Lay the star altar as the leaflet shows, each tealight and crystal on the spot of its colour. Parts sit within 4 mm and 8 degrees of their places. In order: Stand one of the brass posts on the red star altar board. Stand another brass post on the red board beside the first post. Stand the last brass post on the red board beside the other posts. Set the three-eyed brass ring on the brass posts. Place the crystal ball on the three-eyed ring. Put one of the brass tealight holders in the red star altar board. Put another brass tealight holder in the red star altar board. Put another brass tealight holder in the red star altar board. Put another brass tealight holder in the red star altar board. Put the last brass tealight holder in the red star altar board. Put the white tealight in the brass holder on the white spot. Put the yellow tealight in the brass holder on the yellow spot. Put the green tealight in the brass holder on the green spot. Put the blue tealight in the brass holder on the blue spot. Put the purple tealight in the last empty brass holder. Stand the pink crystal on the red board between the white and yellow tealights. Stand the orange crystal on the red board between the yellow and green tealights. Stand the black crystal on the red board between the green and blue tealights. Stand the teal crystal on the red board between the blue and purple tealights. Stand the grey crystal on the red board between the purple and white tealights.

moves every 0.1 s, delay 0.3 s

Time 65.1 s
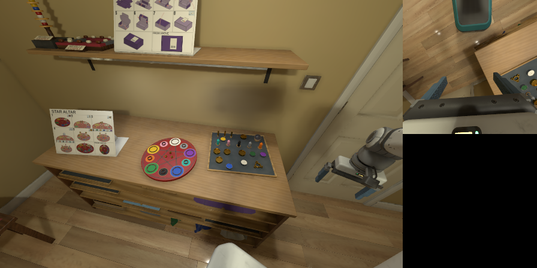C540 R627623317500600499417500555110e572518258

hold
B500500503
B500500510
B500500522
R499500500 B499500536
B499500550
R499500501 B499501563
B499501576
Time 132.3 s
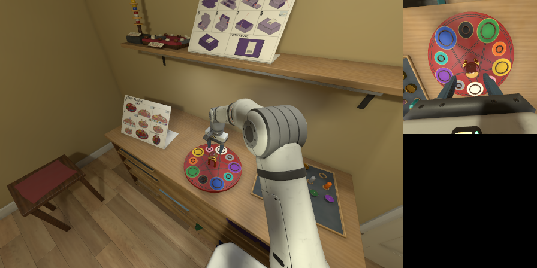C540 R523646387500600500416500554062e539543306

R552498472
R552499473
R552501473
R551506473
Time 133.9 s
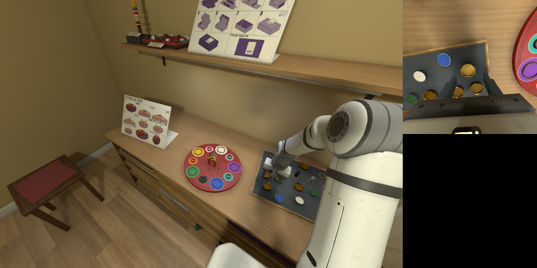C540 R591668351500600500416500554062e572536296

hold
R500500500
hold
hold
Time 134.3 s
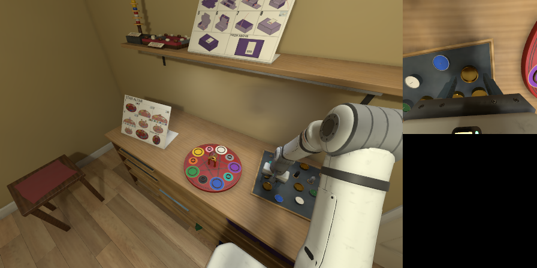C540 R592675351500600500416500554062e574540300

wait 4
R500502500
R500505499
R501510499
R501512499
R500510500
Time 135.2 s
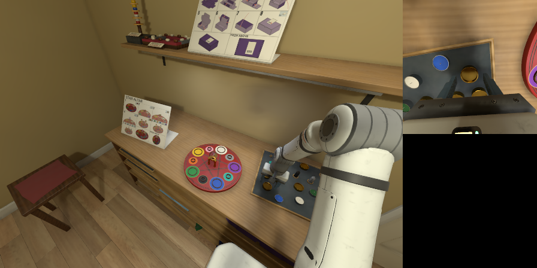C540 R592675351500600500416500554062e574540300

R500506501
R500503500
hold
hold
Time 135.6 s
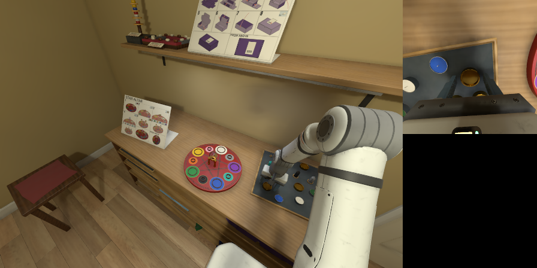C540 R592680350500600500416500555062e575542302

hold
R499500500500501500460
R500500500500501500460
R500500500500500500460
R500499500500499500460
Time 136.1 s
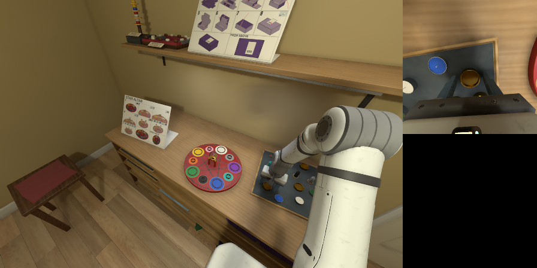C540 R592680350500600500416500554062e575543303

R500499500500500500490
R500500500500500500490
R500498500500500500490
R500494500
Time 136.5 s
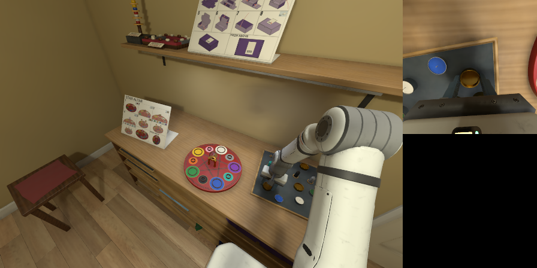C540 R592680350500600500416500555045e575543303

R497487503
R492481508
R485478518
R477480528
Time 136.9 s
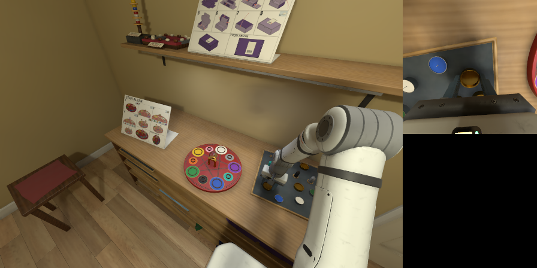C540 R592679350500600500416500555045e575542302

R470483537
R465486542
R462489545
R461493546
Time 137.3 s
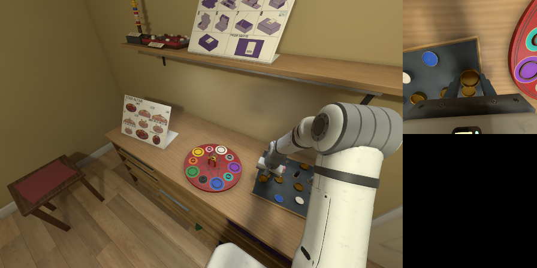C540 R585671359500600500416500555045e570540301

R461495546
R462497546
R462499546
R462501547
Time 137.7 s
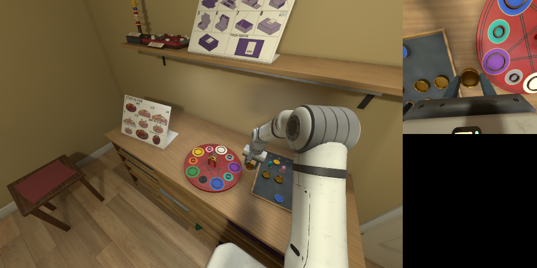C540 R570667377501600500416501555045e562544308

R462503546
R462504546
R464506543
R467507539
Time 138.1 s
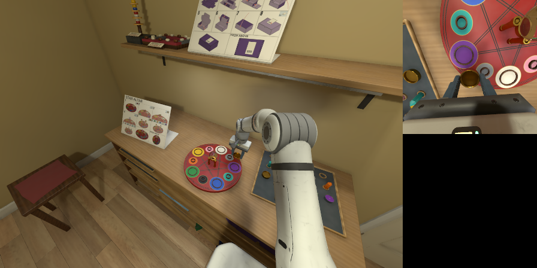C540 R555667396501600500416501555045e554554317

R474509532
R481510525
R488511516
R494511507
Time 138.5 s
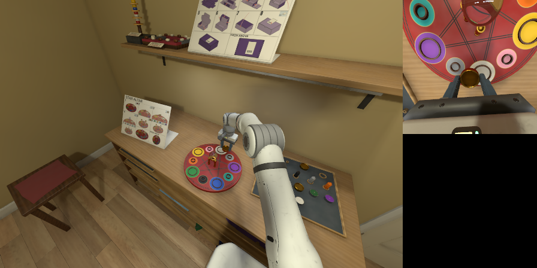C540 R541670412501600499416501555045e547570327

R499508501
R500503500
hold
R500500500
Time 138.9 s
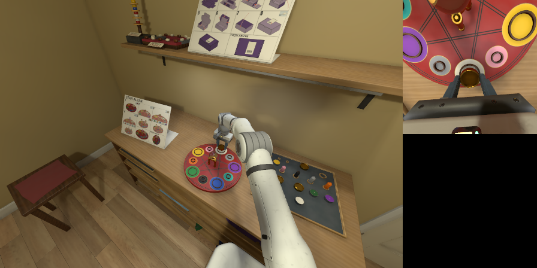C540 R537675418501600500416501555045e544581331

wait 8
R500501499
R500503499
R500505500
R500506500
R500506500
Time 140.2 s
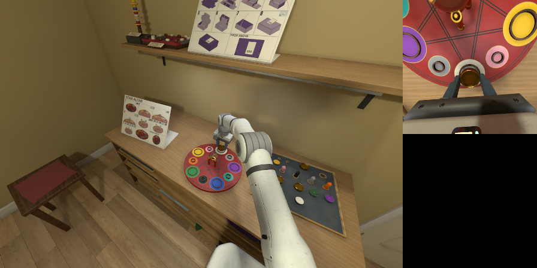C540 R537675418500600500416500555045e544582331

R500505500
R500503500
hold
hold
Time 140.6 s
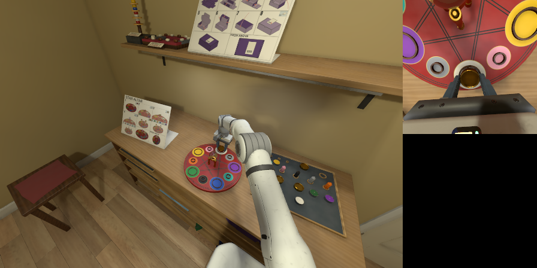C540 R537678418500600500416500555045e544583332

R500500500500500500517
hold
hold
hold
hold
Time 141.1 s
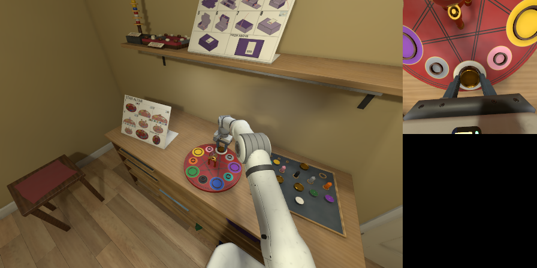C540 R537679418500600500416500555045e544583332

hold
R500498500
R500495500
R502490498
R507485494
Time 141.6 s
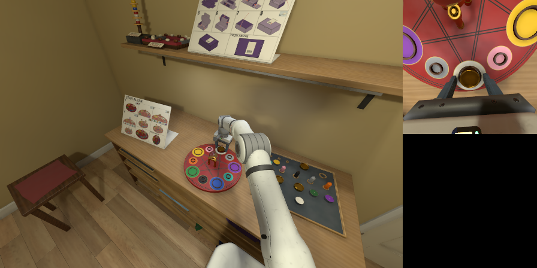C540 R537679418500600500416500555062e544583332

R515482488
R525482481500502500500
R534484474500503500500
R541487469500505500500
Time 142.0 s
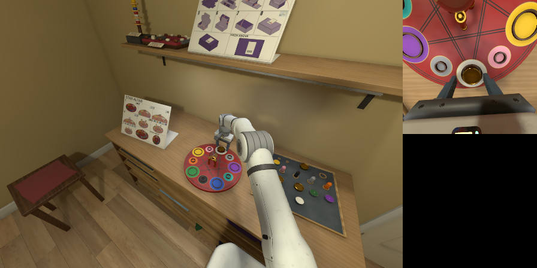C540 R539674416500600500416500555062e544580331

R545489466500506500500
R546492465500507500500
R547494465500508500500
R547497465499510500500
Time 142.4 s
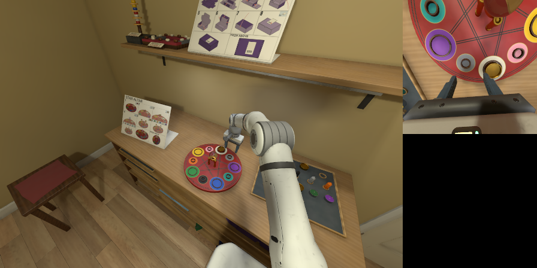C540 R553668406500600501419500559062e551566325

R547498465499511500500
R547500465500510500500
R547500465500510500500
R547502465499509500500
